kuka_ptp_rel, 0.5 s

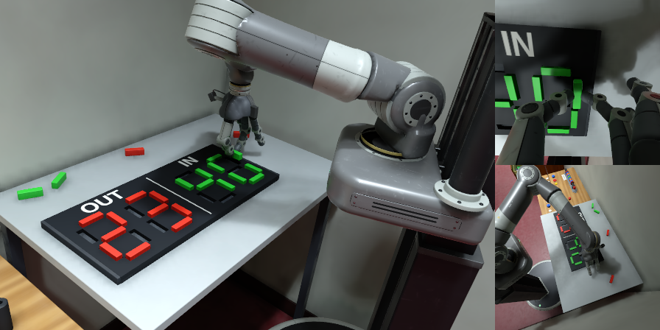R joints -27 73 -73 119 60 79 -1, 461 -236 859, -1 -2 -100, -34 -94 2, 10, tips 0 -18 175, 30 94 176, 0 16 177, -30 103 174. Torso joints 792. Camera 154 883 1439, 20 -86 -48, -95 -28 11

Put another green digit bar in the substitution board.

PTP_REL {A1 -0.51, A2 0.86, A3 0.64, A4 -0.14, A5 0.77, A6 -0.48, A7 0.80}
GRIP(0.0)
